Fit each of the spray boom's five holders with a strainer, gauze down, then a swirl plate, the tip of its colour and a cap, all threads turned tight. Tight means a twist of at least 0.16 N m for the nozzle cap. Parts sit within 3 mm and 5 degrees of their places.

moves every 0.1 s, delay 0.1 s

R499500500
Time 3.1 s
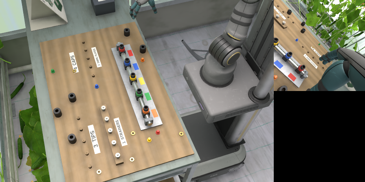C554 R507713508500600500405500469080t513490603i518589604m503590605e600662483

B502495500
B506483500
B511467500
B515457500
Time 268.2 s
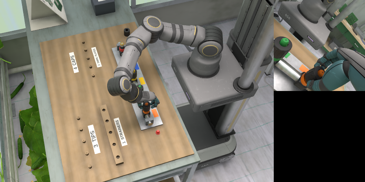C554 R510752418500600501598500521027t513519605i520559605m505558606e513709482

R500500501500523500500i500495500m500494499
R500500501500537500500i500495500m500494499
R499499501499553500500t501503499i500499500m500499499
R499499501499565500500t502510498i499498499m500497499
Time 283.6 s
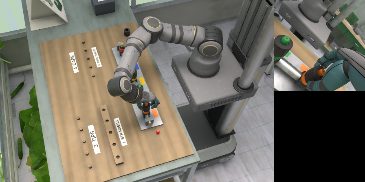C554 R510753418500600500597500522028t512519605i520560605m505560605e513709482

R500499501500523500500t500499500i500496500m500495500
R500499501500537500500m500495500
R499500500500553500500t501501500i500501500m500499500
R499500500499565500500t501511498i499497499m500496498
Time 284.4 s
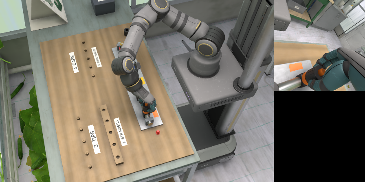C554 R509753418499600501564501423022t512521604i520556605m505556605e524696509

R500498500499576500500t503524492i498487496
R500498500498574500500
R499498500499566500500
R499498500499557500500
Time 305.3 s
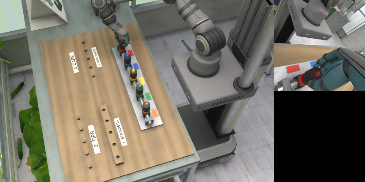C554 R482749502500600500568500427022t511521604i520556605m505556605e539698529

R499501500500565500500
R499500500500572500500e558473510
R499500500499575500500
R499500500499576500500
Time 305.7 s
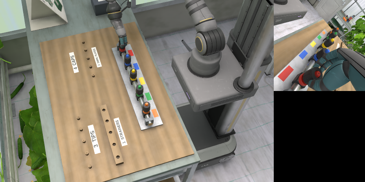C554 R482749502500600501509501400022t511521605i521556605m505556605e557690533

R499500500499576500500t503516496
R499500500499576500500
R499500500500574501500
R499500500500568501500
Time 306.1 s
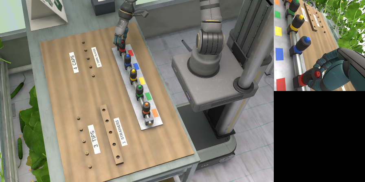C554 R482749502500600500429500430022t511521605i521556605m505556605e573674520

R499500500500560501500
R499500500500553500500e500475430
R499501500500545500500
R500501500499539500500
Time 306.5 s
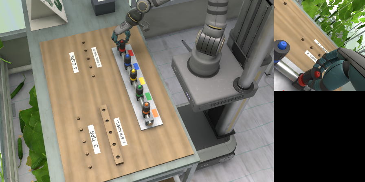C554 R482749502500600501400500492022t511521605i521556605m505556605e576663496

R500501500499534500500
R500501500499532500500
R500501500500536500500
R499501500500544500500
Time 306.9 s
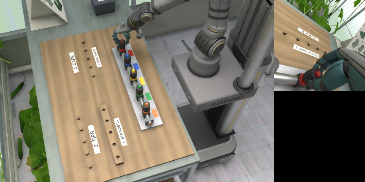C554 R482750502500600500405500531022t511521605i521556605m505556605e575662489

R499501500500553500500
R499501501500561500500t504515496i498491498
R500501501501568500500e458508450
R500500501501573500500e450519426
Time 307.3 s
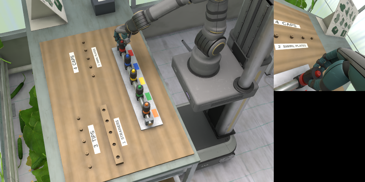C554 R482750502500600499446501584022t513521605i520556605m505555605e566663482

R500498500502577500500
R499497499502580501500e441545420
R499499498501577501500t500517496i499493498m500496499
R499499499500576501500
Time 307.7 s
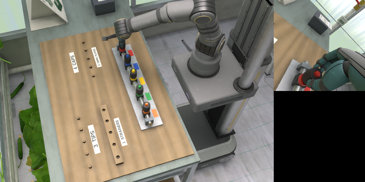C554 R483750503500600501521499598022t514519605i520555605m505554605e548675457

R499500499499575501500
R499500499499567500500
R499499499499556500500
R499499499499537500500
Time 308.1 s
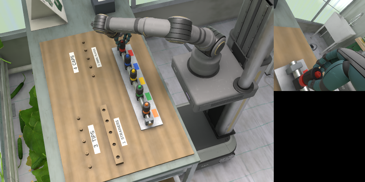C554 R483750502500600501586500551022t511520605i520555605m505555605e531688457

R499499499499520500500
hold
hold
Rt504517496m500494497
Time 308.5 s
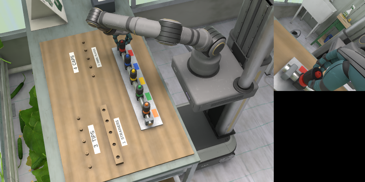C554 R483750502500600501596500528022t511520605i520555605m505555605e528691459

hold
R500500501500500500500
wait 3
R499499500499499500500t504512498i499495499m500496499
R499499499499498501500t501504500i500499500m500499500
R499499499499496501500t500499500i500501500m500501500
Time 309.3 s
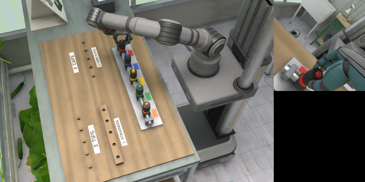C554 R483750502501600501596499528023t511520605i520555605m504555605e528691459

R499499499499493501500t500499500i500501500m500501500
R498499499499484500500t500498500i500502500m500502500
R498499499500472500500t500498500i500503500m500503500
R499500499500454500500t501496500i500506500m500506500e530479484
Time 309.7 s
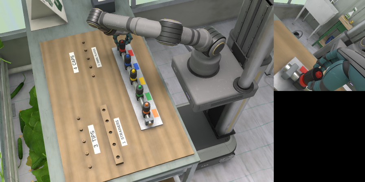C554 R483750502500600500592500538027t511517605i520557605m504557605e530690457

R499501499500438500500t501497500m501507500
R500501499500427500500t502499499m501505500e554460491
R500501500500423500500m501502501
R499502500500423500500t501501500e561456519
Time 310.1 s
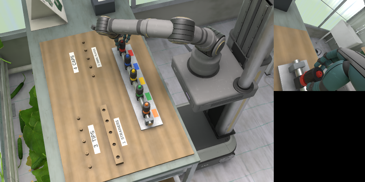C554 R482751502500600500547500588035t512515605i520562605m505564605e546678453

R499503500501425500500m500499500
R499503499500434500500
R499503498500444500500e539474548
R499502499500453500500
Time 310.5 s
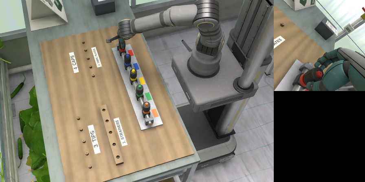C554 R482751503500600500466500594034t512515605i520562605m505563605e563666465

R499503499500457500500i500501500e523488539
R500504500500460500500
R500503500500461500500
R499500500500463500500
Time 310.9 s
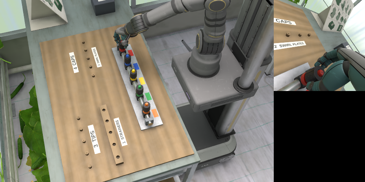C554 R482753502500600500421500562035t512516605i521563605m505563605e569663476

R499499501500464500500
R499499501501466500500
R500500502501467500500
R500500502501468500500
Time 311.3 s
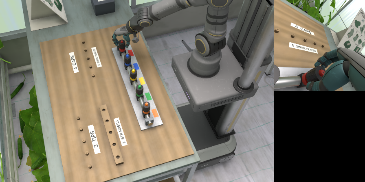C554 R482752502500600500405500531035t512516605i521563605m505563605e571662481

R499500501500469500500
R499500500500465500500
R498499500500454501500
R498499500500442501500
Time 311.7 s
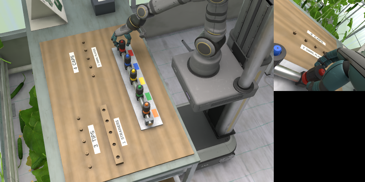C554 R483753502501600500400501494035t512516605i521563605m505563605e569663486

R498498500500432501500
R499499500500427501500
R500500500500424500500
R500501500500423500500e455525538
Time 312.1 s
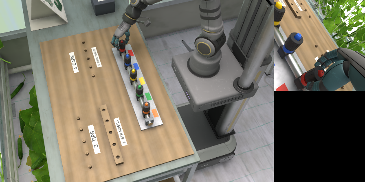C554 R482752502500600501433500426035t512516605i521563605m505563605e557666496

R501501500500423500500
R501500501500423500500
R501499501500423499500
R500499500500425499500
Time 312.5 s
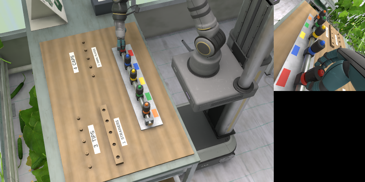C554 R482752502499600500516501401035t512516605i521563605m505563605e542676505

R500500500500435499500
R500500500500448499500
R500499500500467500500
hold
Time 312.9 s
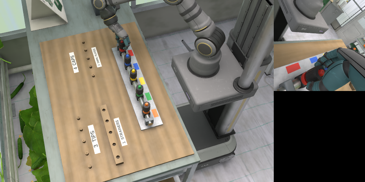C554 R482752502500600500577500437035t512516605i521563605m505563605e533683505

hold
hold
hold
Rt500506500i499495500m500496500
R500500500501502500500
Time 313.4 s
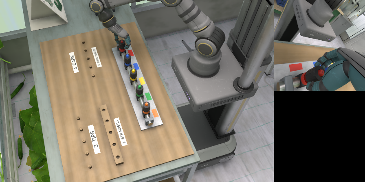C554 R482752502499600500583500444035t512516605i520563605m505563605e533683504

R499500500500506500500t500506500i500495500m500496500
R499500500500512500500t500501500i500495500m500496500
R500500499500524500500i500495500m500496500
R500500499500536500500i500499500m500496501
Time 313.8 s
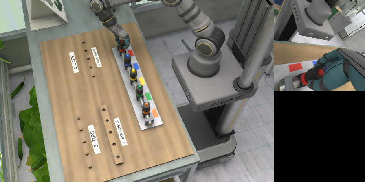C554 R482752502499600500575500434025t512519605i520557606m505558605e534682505

R500500499500552500500t501506499i500498500m500499500
R499500500500564500500t502513497i499496499m500498499
R500500500500572500500t503517496i499493498m500496498
R500500500500575500500t503517495m500495497
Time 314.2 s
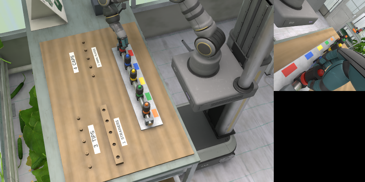C554 R482752502500600501530501404024t511520605i520557606m505557605e543675505

R500499500500576501500i499493498
R500499499500576501500
R500499499500576501500t504516496
R500499499500574501500
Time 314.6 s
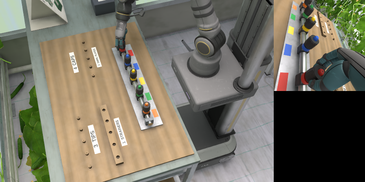C554 R482753502500600501446501416023t511521604i520556605m505556604e558666496

R500499499500567501500
R500499499500558501500
R500499499500551500500
R499499499500544500500
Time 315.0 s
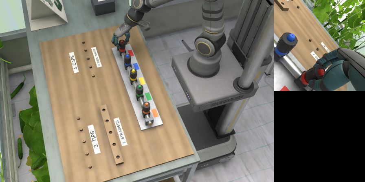C554 R482753502501600501401501483022t511522604i520557605m506557605e568663486

R499499499500537501500
R499499499500532501500
R498499499500530501500t505515496i498491497m499494498
R498499498501529500500
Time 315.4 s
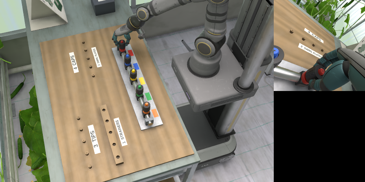C554 R483753502501600500402501520022t511522604i520557606m506557605e571662482

R498499498501532500500
R499500499501535500500
R498500499501539500500
R498499500501543500500
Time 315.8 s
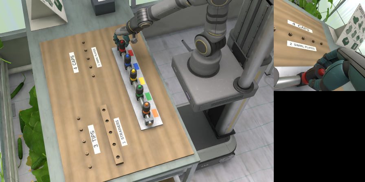C554 R483753502502600500416501554022t512522604i520558605m505557605e570663481

R498498500501553501500e470507543
R498498500501563501500
R497498501502572501500
R498498500502575501500
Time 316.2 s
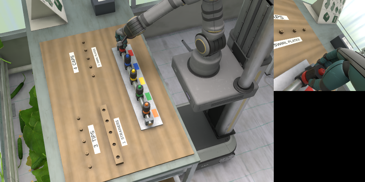C554 R483753502501600498463502593022t512522604i520558605m505557604e557666496

R498499500502576500500e439534525
R499499500502575499500
R499500501501575499500e454531505
R500500501501573498500e464524492
